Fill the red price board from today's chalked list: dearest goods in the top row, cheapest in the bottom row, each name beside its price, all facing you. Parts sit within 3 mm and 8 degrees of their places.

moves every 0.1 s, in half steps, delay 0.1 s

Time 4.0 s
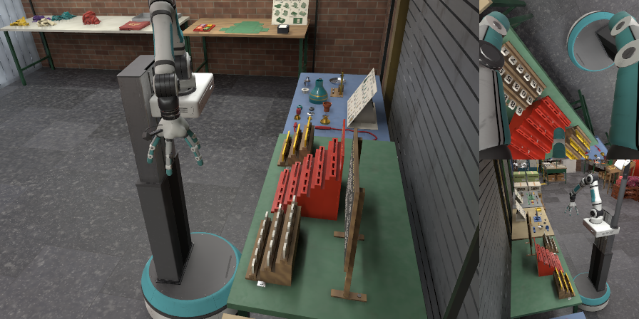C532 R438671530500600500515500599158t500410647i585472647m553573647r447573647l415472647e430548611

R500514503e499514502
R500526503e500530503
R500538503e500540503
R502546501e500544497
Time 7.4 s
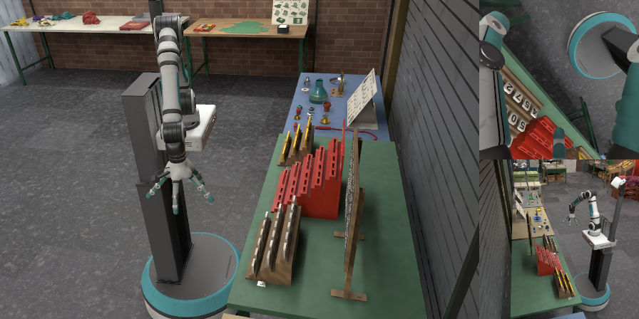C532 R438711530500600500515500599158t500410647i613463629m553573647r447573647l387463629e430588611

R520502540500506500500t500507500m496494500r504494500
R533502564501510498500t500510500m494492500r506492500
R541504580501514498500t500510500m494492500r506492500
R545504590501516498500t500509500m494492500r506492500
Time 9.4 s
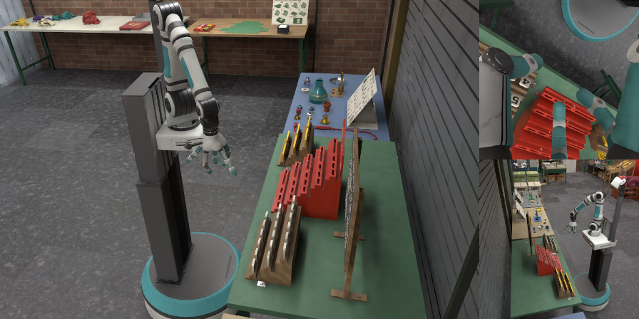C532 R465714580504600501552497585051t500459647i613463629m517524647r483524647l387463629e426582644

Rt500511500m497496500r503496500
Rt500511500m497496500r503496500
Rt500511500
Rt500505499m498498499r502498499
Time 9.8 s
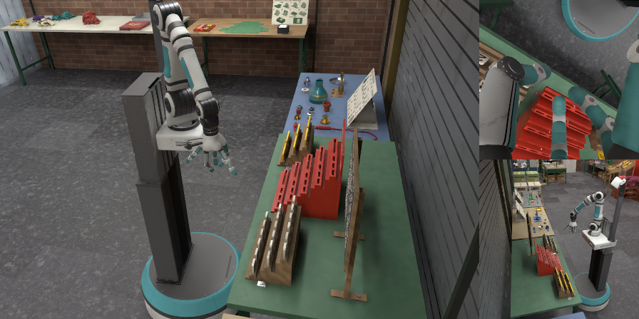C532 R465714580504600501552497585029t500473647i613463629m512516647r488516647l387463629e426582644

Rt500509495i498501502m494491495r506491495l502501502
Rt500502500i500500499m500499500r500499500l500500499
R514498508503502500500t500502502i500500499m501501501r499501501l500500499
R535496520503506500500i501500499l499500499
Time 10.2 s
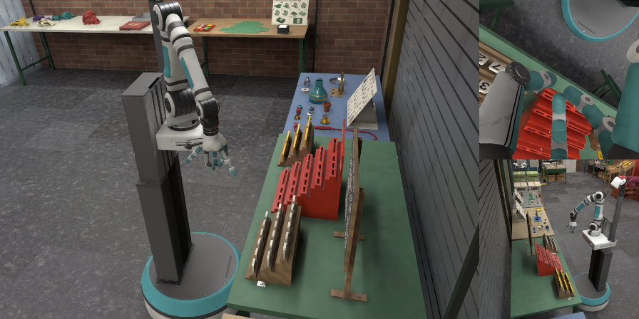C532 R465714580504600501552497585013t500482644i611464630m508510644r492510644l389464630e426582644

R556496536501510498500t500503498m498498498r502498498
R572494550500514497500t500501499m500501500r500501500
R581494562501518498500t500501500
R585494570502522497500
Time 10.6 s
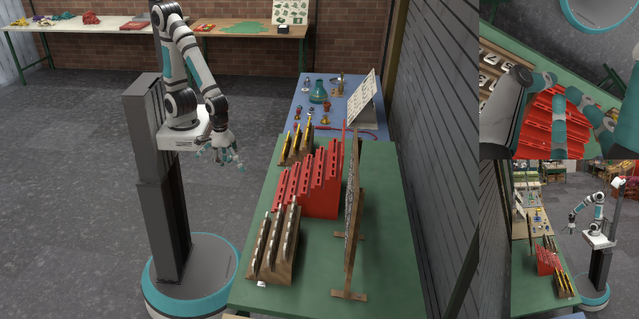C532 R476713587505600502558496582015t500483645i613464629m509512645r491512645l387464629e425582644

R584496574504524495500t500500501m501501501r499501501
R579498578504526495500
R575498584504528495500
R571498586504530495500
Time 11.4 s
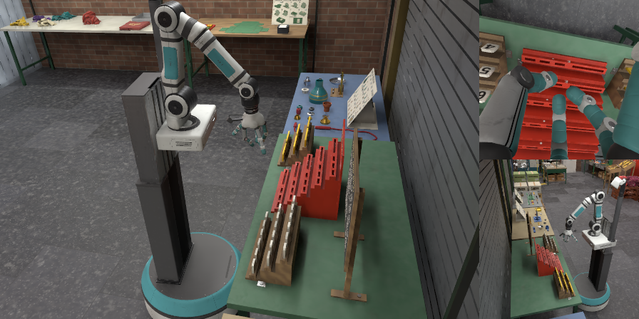C532 R508713623509600501585492552019t500483647i613464629m510514647r490514647l387464629e429582641

R545504600504534495500
R543504604505534496500
R540506604505532496500
R536508606505532494500
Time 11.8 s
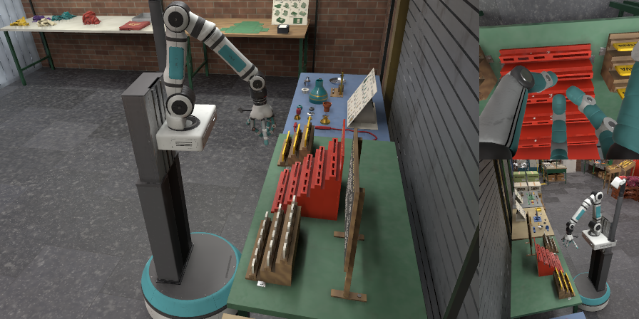C532 R518714644512599500595489530019t500483647i613464629m510514647r490514647l387464629e436583641

R531508607505532494500
R526508606505532496500
R524508607505530496500
R521510610505528496500
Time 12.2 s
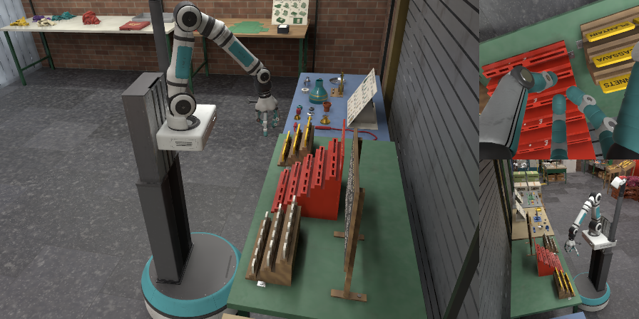C532 R526716667515599498599485506019t500483647i613464629m510514647r490514647l387464629e445584647

R517510609504526498500
R514510609504524498500
R512510605502520497500
R508510598502516497500
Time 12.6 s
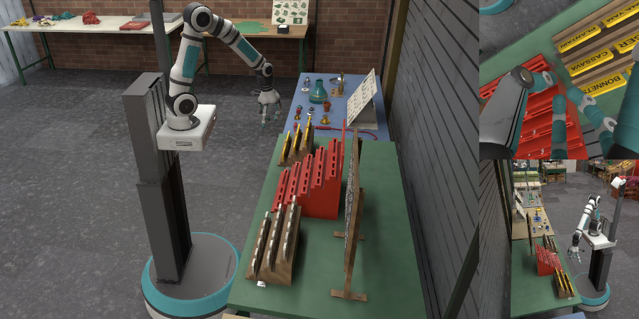C532 R530718691516599497598484486019t500483647i613464629m510514647r490514647l387464629e454587656

R503508577504512498500
R501504556503508500500
R500502530
R499500512501502498500
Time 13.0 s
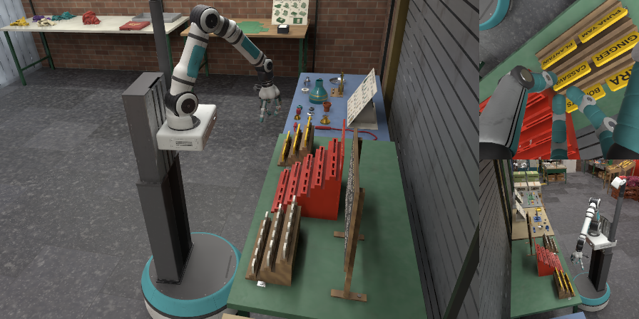C532 R531720709517599496596483477019t500483647i613464629m510514647r490514647l387464629e459591665

hold
hold
hold
hold
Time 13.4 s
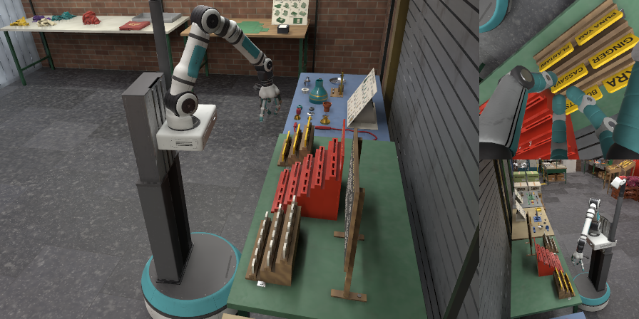C532 R532720710517598496595482476019t500483647i613464629m510514647r490514647l387464629e459592666

hold
R496496495
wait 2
R498498499
hold
R500504497
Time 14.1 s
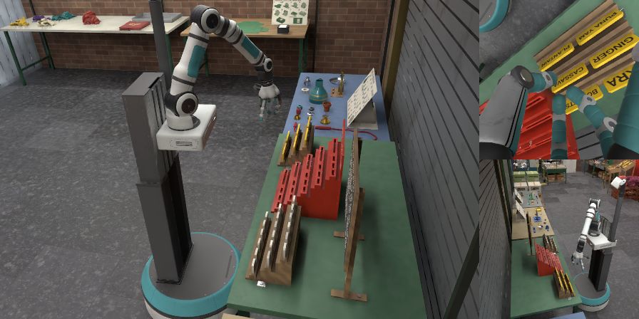C532 R531720710517598496595482476019t500483647i613464629m510514647r490514647l387464629e459591665

R507524490
R517548483500500503500
R527572477502498504500
R531588471502498504500
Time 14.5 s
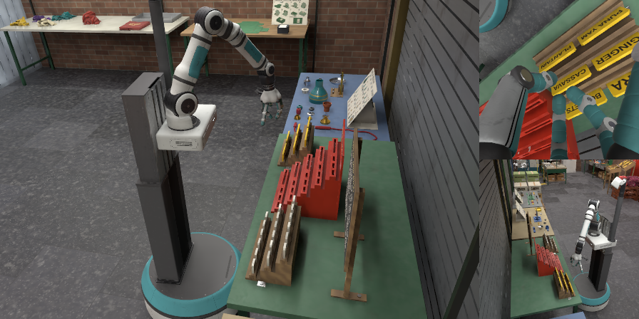C532 R534727708516599497596484476019t500483647i613464629m510514647r490514647l387464629e463594667

R534594468501500506500
R535596469501500506500
R532596469
R528590471500498503500
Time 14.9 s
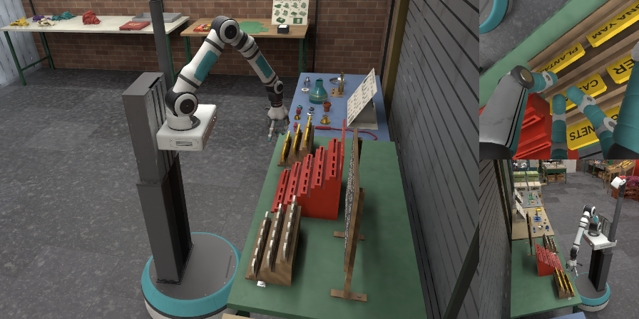C532 R542748702511599497596488476019t500483647i613464629m510514647r490514647l387464629e478604671

R520576480
R511562488
R502542494
R500530497
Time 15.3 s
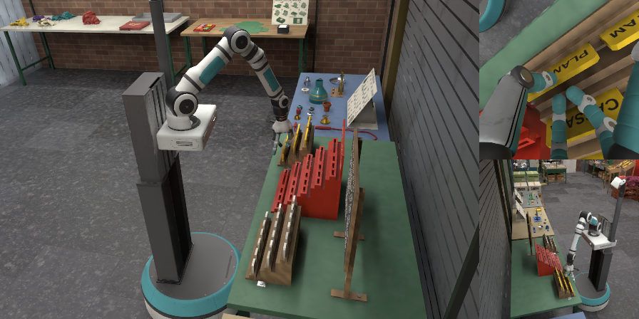C532 R546764698510599497597490477019t500483647i613464629m510514647r490514647l387464629e489616673

R498524499
R498520499
hold
hold
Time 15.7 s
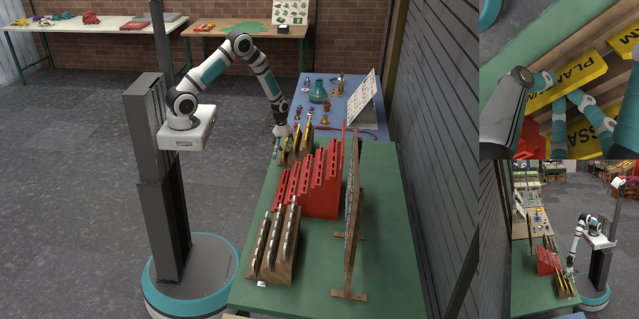C532 R546770698510599497597489477019t500483647i613464629m510514647r490514647l387464629e492620675

R497496498502500501500
hold
R498498499
Rt500503500m499498500r501498500
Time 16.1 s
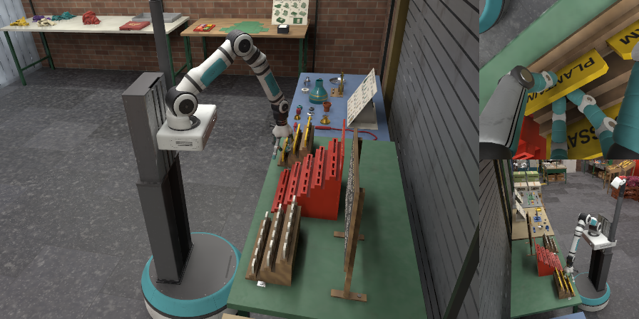C532 R546769698510599498597490477019t500483647i613464629m510514647r490514647l387464629e492620674

Rt500505500m497496500r503496500
Rt500505500m497496500r503496500
Rt500505500m497496500r503496500
Rt500505500m497495500r503495500
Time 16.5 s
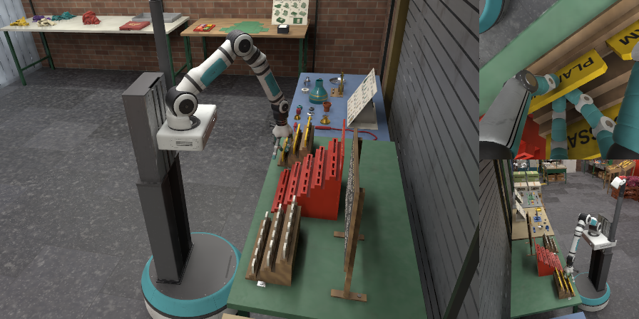C532 R546770698510599498597490477010t500487647i613464629m508511647r492511647l387464629e492620675

Rt500501500m496495500r504495500
Rt500504497m497496497r503496497
Rt500509494i495501504m495493494r505493494l505501504
Rt500515490i494502505m493490491r507491491l506502505
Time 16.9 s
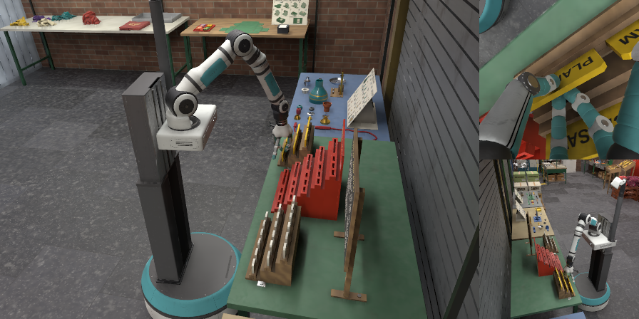C532 R546770698510600498597490477007t500488647i612464629m507509648r493509648l388464629e492620675

Rt500515491i494502505r508490492l506502505
R498494499i494502505m493490493l506502505
R498482499i494502505r507490493l506502505
R498472499i494502504l506502504
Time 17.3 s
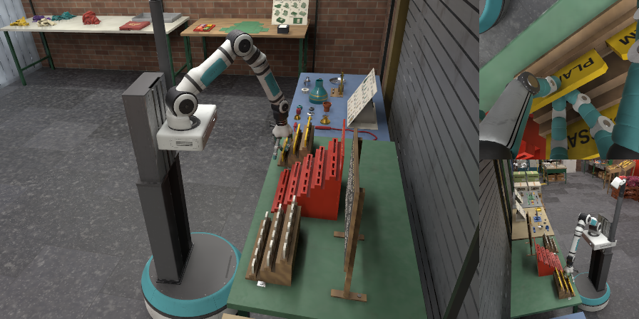C532 R546769698510600498597490477005t500490646i605466636m506509646r494509646l395466636e492620675

R498464499i494502504l506502504
R497458490i494502504l507502504
R495450469i493502504l507502504
R493450442i493502504l507502504
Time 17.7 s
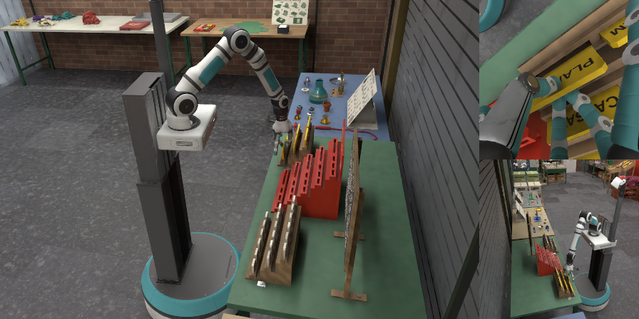C532 R546761697510599498597490477005t500490646i598468640m506509646r494509646l402468641e489615673

R492462417500500503500i494502503l507502504
R492478400i495502503
R489486393500500503500
R489488393500500503500
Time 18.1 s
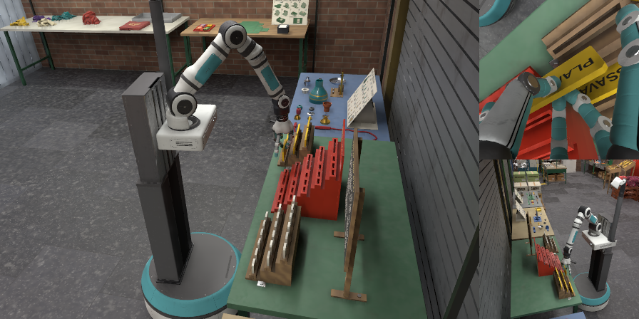C532 R544755679509600499597491477005t500490646i591471644m506509646r494509646l410470645e486608663

R489490393500500503500
R490494396
R489506403499500502500
R491520421499500502500
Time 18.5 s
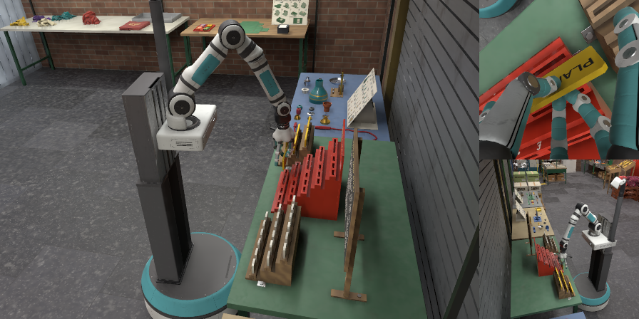C532 R543753657507600499597493477005t500490646i590471645m506509646r494509646l410471645e485604651

R494532451
R497534478499500502500
R499530492
R497520498
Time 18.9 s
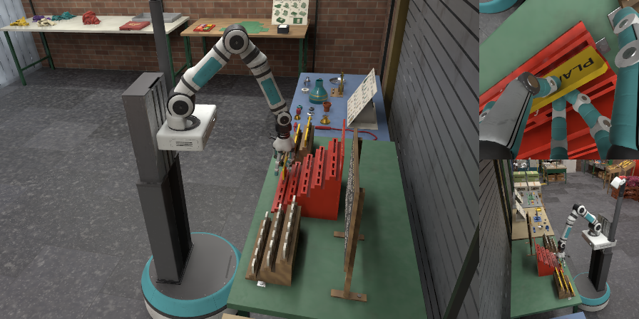C532 R542760648505600499597495478005t500490646i590471645m506509646r494509646l410471645e489607645

R497508498
hold
hold
hold
R498502499
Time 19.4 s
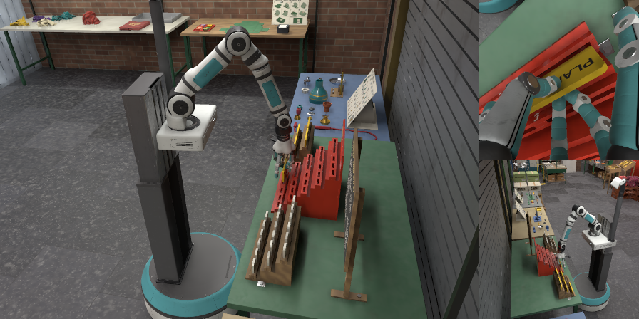C532 R542763647505600499597494477005t500490646i590471645m506509646r494509646l410471645e491609645

R498506499503500502500
R498508499
R498510499
R497510498
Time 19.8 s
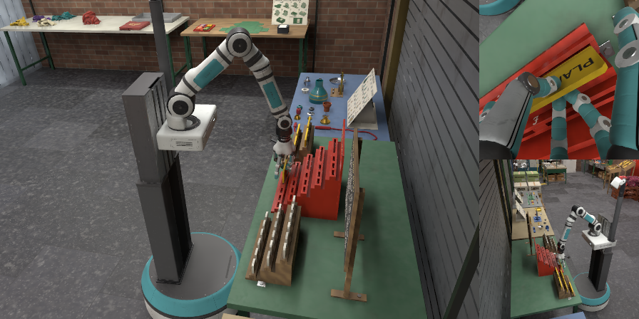C532 R542764647504600500597496477005t500490646i590471645m506509646r494509646l410471645e492610645

R497508498
R498508499
R498510499
R497510498
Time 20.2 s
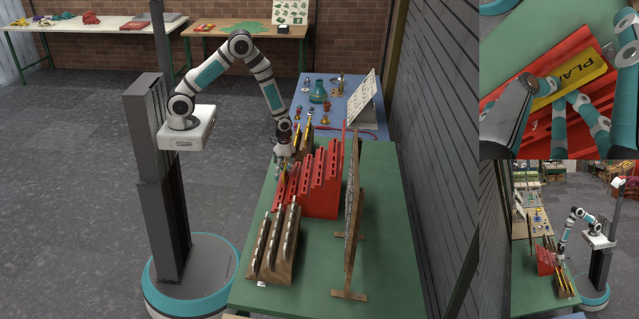C532 R542767647504600500597496477005t500490646i590471645m506509646r494509646l410471645e494612645

R497510498
R498510499
R498508499
hold
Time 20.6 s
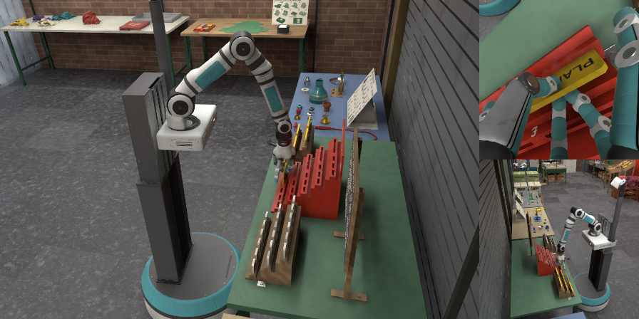C532 R542769647504600500597496477005t500490646i590471645m506509646r494509646l410471645e495614645

hold
hold
Rt500508496m496493496r504494496
Rt500501499m499499499r501499499
Rt500499500m500501500r500501500
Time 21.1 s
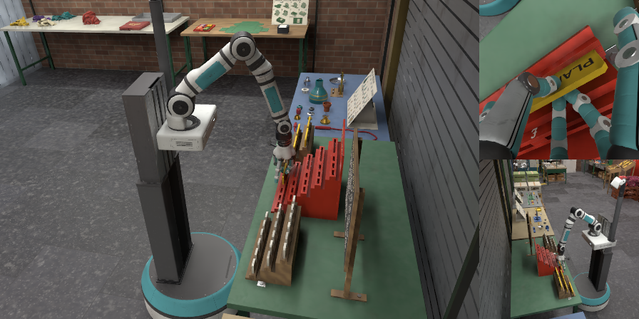C532 R542770647504600500597496477006t500489646i590471645m507509647r494509646l410471645e496615645

Rm500501500r500501500
Rm501501500r500501500
Rt500499499r499501499
Rt500496499m502503499r498503499
Rt500494500i510496494m502503500r497503500l490497494
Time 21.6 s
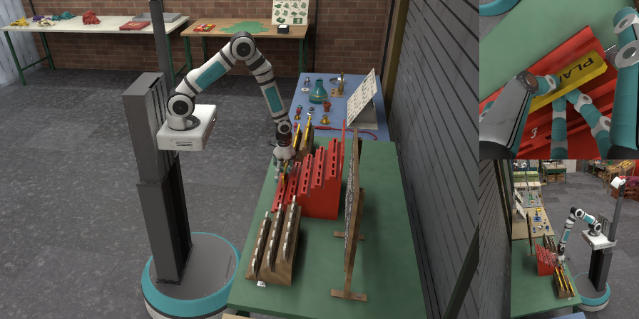C532 R542770647504600500597496477010t500488646i590471645m508511647r493511647l410471645e496614645

Rt500496501i516495490m502503500l485495491
Ri517494489l482494488
R498494499i512496491m501501500l486496490
R498482499i509497493r500501500l491497493
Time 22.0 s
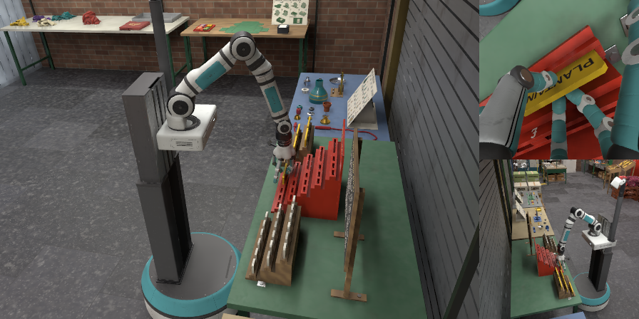C532 R542770647504600500597496477018t500482647i603467637m510513647r490513646l397466637e496614645

R497468500l495498495
R497458500i503499498
R501454508i504499496l499500499
R510446527
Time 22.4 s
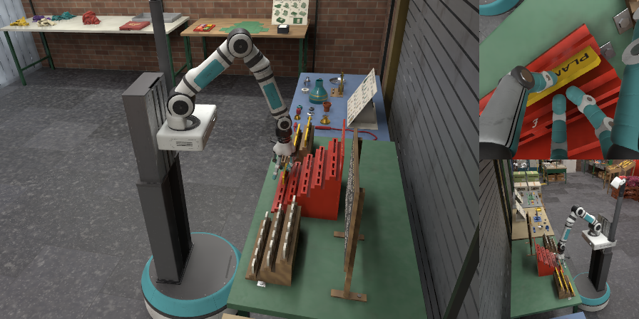C532 R542764648504600500597496477019t500482647i610464632m510514647r490514646l390464632e492610645

R518444553498500499500l498500498
R527454575500500497500l496499496
R531464587500500497500
R534470592498500496500l498499498
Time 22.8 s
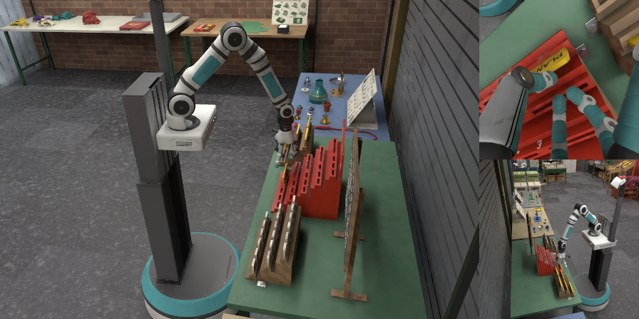C532 R546753658506600500597495477019t500482647i613464629m510514647r490514646l391465633e487606650

R533472594498500496500l498499498
R533474594501500496500l498499498
R533478591501500496500l496499496
R531488587
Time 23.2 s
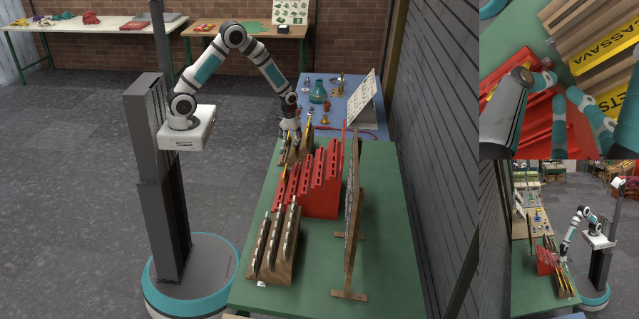C532 R553748678508600498597492477019t500482647i613464629m510514647r490514646l391464632e486607660

R527504575500500497500
R516526546l497499498
R506538522
R501532506l497499497
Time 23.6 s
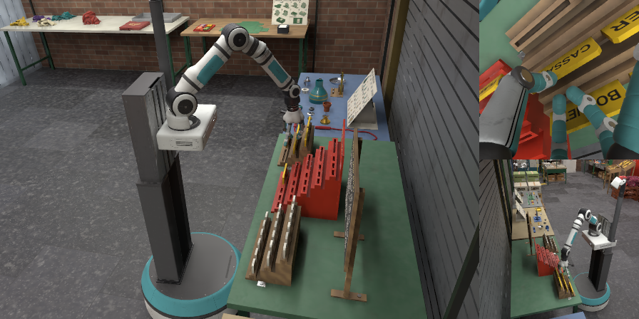C532 R559749694510599497597490477019t500482647i613464629m510514647r490514646l390464632e489612668

R498524499l498499498
R497522498
R498518499
R498508499
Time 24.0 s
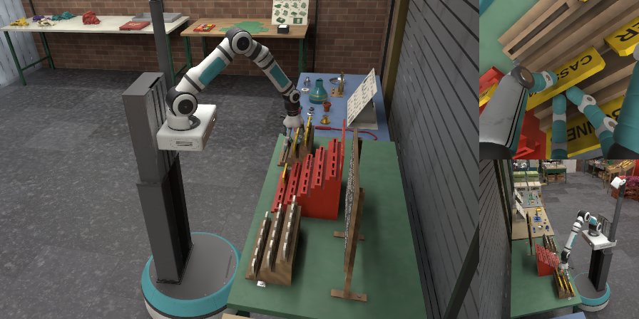C532 R559756695510599498597490477019t500482647i613464629m510514647r490514646l387463629e492616669

hold
hold
hold
Rt500502500m499499500r500499500
Rt500505500m497496500r502496500
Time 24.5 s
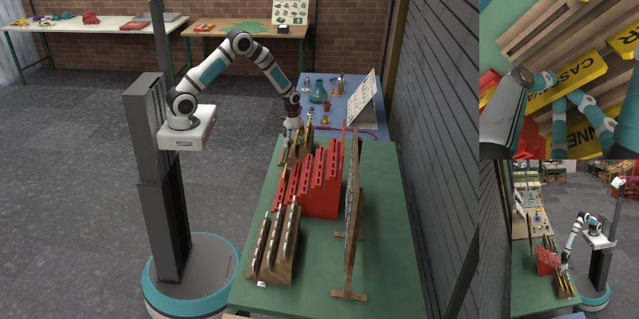C532 R560757695510599498597490477019t500483647i613464629m510514647r490514646l387463629e492617669

Rt500506500r503496500
Rt500506500m497496500r503496500
Rt500506500m497495500r503496500
Rt500501500m497495500r503496500
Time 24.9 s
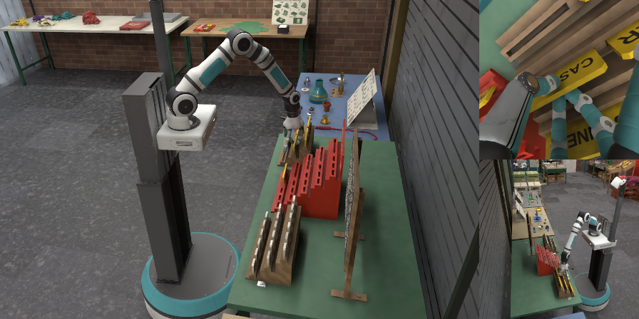C532 R560757695510599498597490477009t500488647i613464629m508511647r492511647l387463629e492617669

Rt500505497i499500501m497496497r503497498l501500501
Rt500510493i496501504m495493494r505493494l504501504
Rt500516490i494502505m492490491r507490492l506502505
R498488499i494502505l507502506
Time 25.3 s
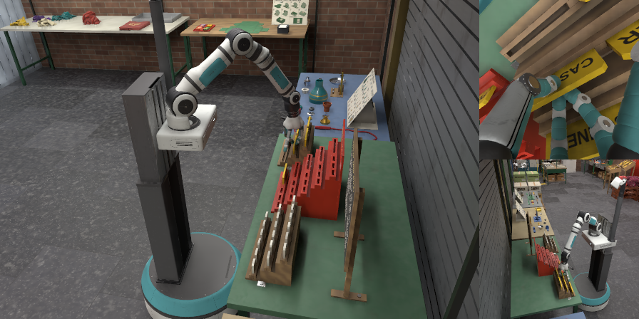C532 R560757695510599498597490477006t500490647i611464631m507509647r493509647l389464630e492617669

R498476499i494502505m493489492r507490493l506502505
R497466498i494502505l506502505
R496460495i494502505l506502505
R497452478i494502504l506502504
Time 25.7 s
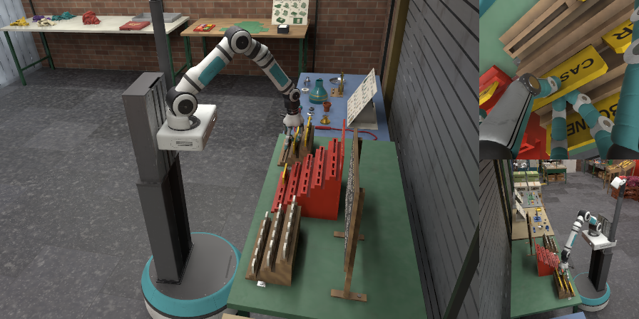C532 R559752695510599498597490477005t500490646i604466637m506509646r493509646l396466637e490615669

R494448454i494502504
R493456425500500503500
R490472406i495502503l504502502
R490484396502500504500l505502503
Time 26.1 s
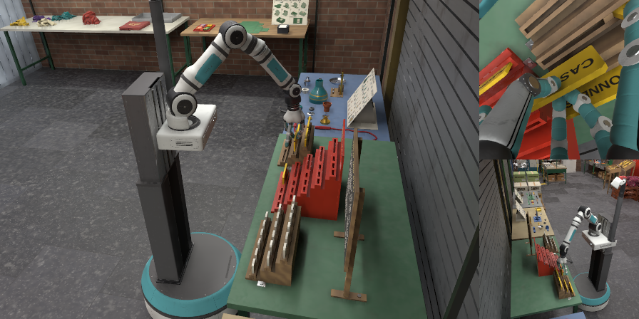C532 R559743683509600498597491477005t500490646i597468641m506509646r494509646l402468640e486608662

R491488394502500504500i497501502l506502503
R489488393i497501501l505502503
R488490395500500503500
R489500400500500503500l504501502
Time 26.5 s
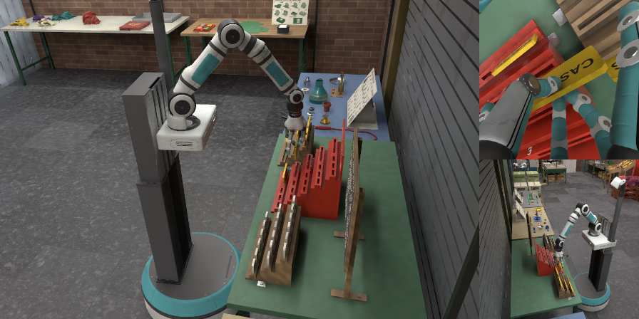C532 R557741661507600500597493477005t500490646i593470644m506509646r494509646l408470644e484603651

R492514410500500503500i497501501l502500501
R492528437
R494536468499500502500
R495532489
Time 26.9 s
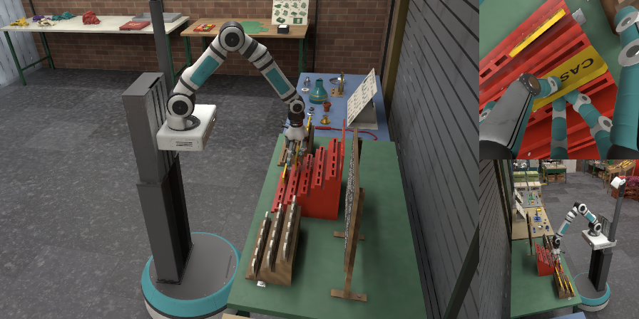C532 R555745645505600500597495477005t500490646i590471645m506509646r494509646l410471645e486604643

R498524496
R498512499
R497504498
hold
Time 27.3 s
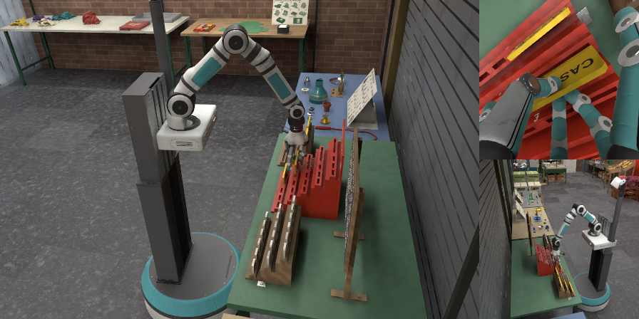C532 R555750644505600500597495477005t500490646i590471645m506509646r494509646l410471645e489607643

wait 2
R498500499
R498506499499500502500
R498510499
R498510499
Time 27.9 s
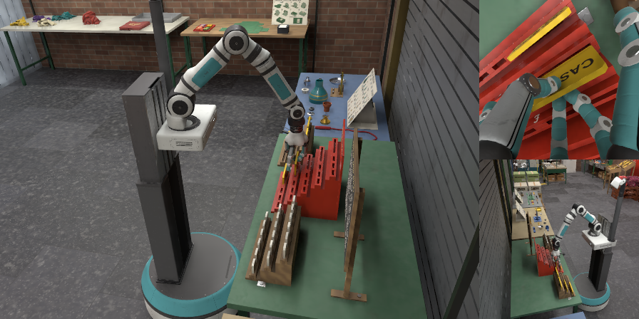C532 R555751644504600499597496477005t500490646i590471645m506509646r494509646l410471645e490608643

R498508499
R498508499
R498510499
R497510498
